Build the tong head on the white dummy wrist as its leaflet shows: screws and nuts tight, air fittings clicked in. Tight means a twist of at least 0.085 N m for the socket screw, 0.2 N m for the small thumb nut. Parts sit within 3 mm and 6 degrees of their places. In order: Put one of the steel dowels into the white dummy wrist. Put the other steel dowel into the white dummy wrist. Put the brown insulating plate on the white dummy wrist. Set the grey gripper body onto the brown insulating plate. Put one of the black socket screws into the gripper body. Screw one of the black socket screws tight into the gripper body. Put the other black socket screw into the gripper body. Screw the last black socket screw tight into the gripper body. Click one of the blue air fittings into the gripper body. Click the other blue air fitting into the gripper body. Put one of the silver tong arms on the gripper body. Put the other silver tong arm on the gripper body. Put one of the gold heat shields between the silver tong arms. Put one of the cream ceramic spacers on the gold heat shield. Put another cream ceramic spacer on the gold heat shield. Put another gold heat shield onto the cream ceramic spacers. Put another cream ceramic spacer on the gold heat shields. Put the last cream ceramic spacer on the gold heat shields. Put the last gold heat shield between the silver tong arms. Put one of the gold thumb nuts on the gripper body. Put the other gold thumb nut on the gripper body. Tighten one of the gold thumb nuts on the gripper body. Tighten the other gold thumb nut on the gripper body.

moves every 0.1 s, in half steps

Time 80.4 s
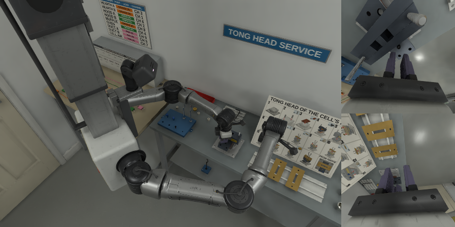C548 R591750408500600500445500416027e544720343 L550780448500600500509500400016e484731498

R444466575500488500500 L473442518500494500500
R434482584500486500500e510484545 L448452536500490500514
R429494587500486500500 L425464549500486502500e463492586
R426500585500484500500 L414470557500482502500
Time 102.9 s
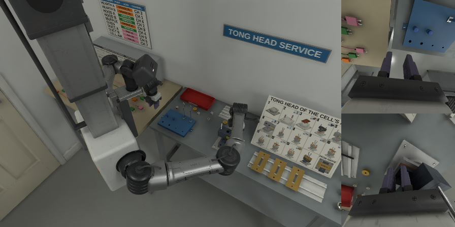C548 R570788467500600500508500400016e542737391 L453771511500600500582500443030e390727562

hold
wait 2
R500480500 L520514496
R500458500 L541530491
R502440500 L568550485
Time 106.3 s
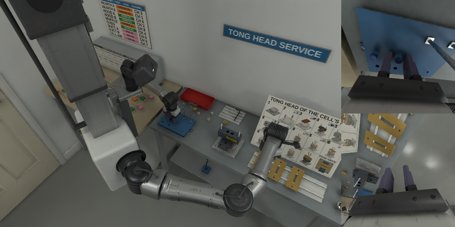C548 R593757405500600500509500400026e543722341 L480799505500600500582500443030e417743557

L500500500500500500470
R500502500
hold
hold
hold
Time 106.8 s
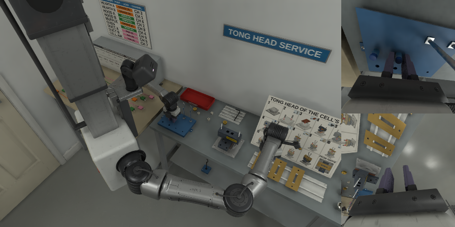C548 R593757405500600500509500400026e543723341 L480799505500600500582500443016e417743557

hold
hold
hold
L500496500
L500482500
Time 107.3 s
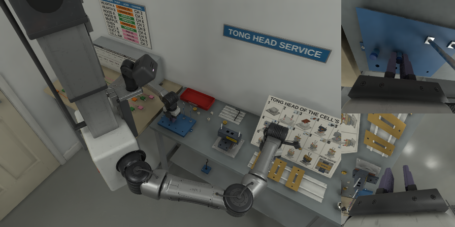C548 R593757405500600500509500400026e543723341 L480799505500600500582500443013e417743557

L500468500
L502462498
L501468496
L503480495
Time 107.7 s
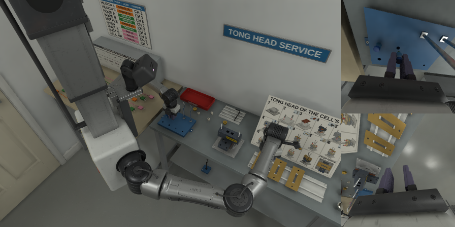C548 R593757405500600500509500400026e543723341 L480792505500600500582500443013e418740558

hold
L500500500
hold
L500498498
L508486482
L519472463e541488491
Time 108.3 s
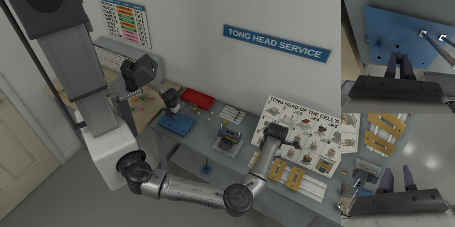C548 R592757405500600500509500400026e543723341 L480790503500600500582500443013e419740557

L536464437e573488478
L548464420e595490465
L560468409
L564472409
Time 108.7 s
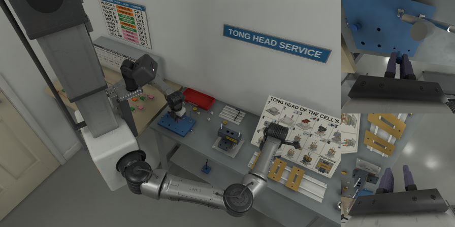C548 R593757405500600500509500400026e543723341 L488784491500600500582500443013e437738551

L569476412
L573480413
L578482416
L581484419
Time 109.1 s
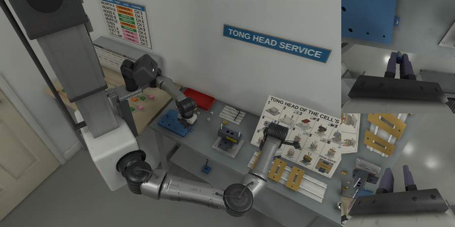C548 R593757405500600500509500400026e543723341 L502779473500600500582501443013e458737537

L584486425
L588490426
L591492429
L594494433
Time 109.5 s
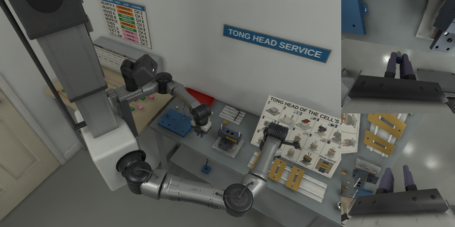C548 R593757405500600500509500400026e543723341 L522776455499600500582501443013e473735520

L598498440
L601502446
L598510452
L588518461
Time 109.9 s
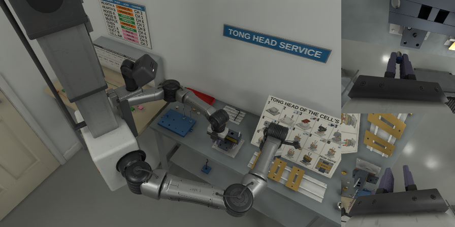C548 R593757405500600500509500400026e543723341 L542777443499600500582501443013e483733499

L566528474
L540530487
L518522498
hold
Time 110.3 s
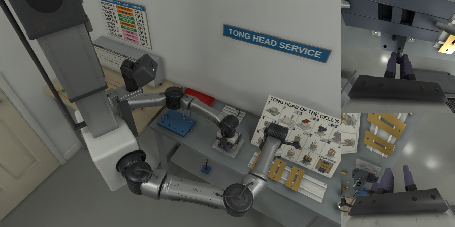C548 R593757405500600500509500400026e543723341 L552782439500600500582500443013e486734488

hold
hold
hold
hold
L500506502
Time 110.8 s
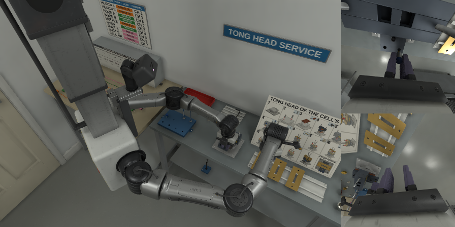C548 R593757405500600500509500400026e543723341 L552782439500600500582500443013e486734488

L502514500
L502520500
L500522498
L500520500
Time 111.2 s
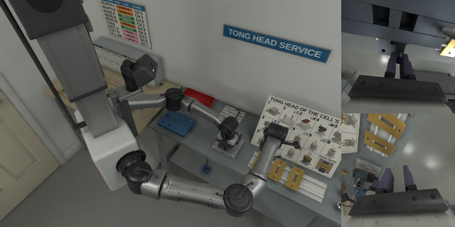C548 R593757405500600500509500400026e543723341 L552786439500600500582500443013e486736487

L500516500
L500510500
hold
hold
L500502500
L500498500
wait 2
L500498500500500500515
L500498500500500500511
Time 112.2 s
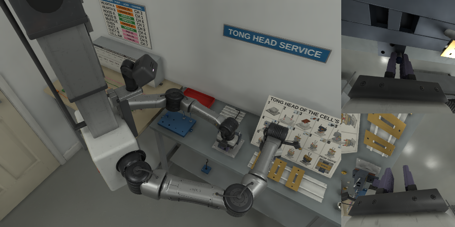C548 R593757405500600500509500400026e543723341 L552787440500600500582500443013e486737487

hold
hold
hold
hold
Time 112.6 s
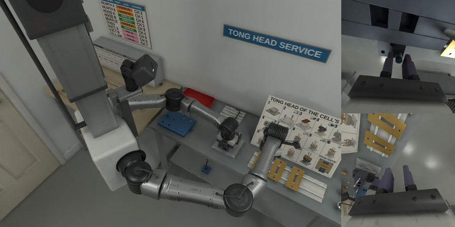C548 R593757405500600500509500400026e543723341 L552787440500600500582500443024e486736487

L500488500
L500464500
L493446506
L483442514
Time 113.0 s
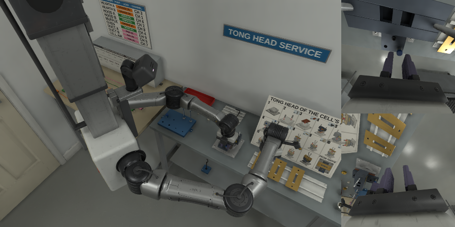C548 R593757405500600500509500400026e543723341 L552780440500600500582500443024e486733489

L462448535500498500506
L440456554500496500500
L423466572500494502500
L416476577500492502500e453504606
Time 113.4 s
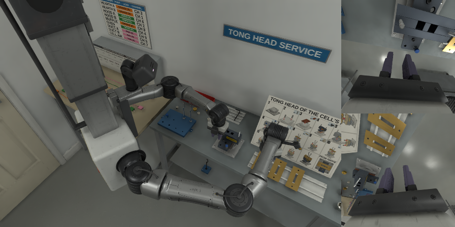C548 R593757405500600500509500400026e543723341 L541771449501600500583500445026e481729505

L412486578500492502500
L410494578500492502500
L408498579500492502500
L410502578498490502500
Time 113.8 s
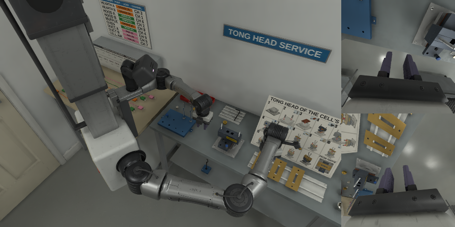C548 R593757405500600500509500400026e543723341 L521769467501600500587500450030e469731526

L410508578498490502500
L411512580500490502500
L411516580500490500500
L412520578500490500500
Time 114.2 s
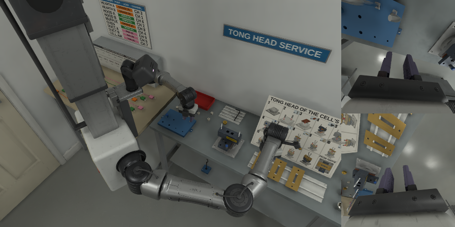C548 R593757405500600500509500400026e543723341 L502771483501600500590499457030e451733543

L412526578500492502500
L414530576500492502500
L414536576500492502500
L415540573500492502500
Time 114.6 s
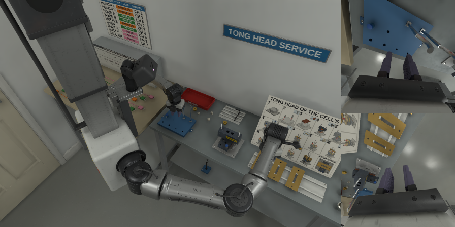C548 R593757405500600500509500400026e543723341 L487776497500600500592500461030e429735555

L421546570500492500500
L430550564500494500500
L443552551
L464548532500498502500
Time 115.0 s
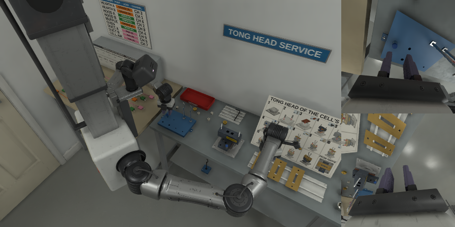C548 R592757405500600500509500400026e543723341 L472786510500600500594500465030e408738560

L483534516
L495516505500498500500
hold
hold
